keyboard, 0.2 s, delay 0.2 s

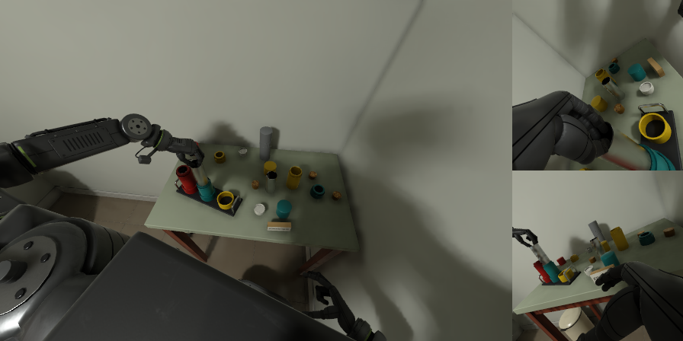R 138 576 27, -92 34 21, 22 0 98, 76, tips 13 -5 104, 20 84 105, 5 84 105, -8 34 56, -18 33 50. L -213 453 390, 8 100 3, -96 9 -27, 5, tips 13 -31 103, 19 -50 105, 5 -48 104, -8 -34 56, -17 -33 50. Base. Head 23 52. Camera 679, 0 78 62, 100 0 0

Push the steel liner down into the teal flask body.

L> f9 z12 thumb 0 2 0 middle 1 -1 1
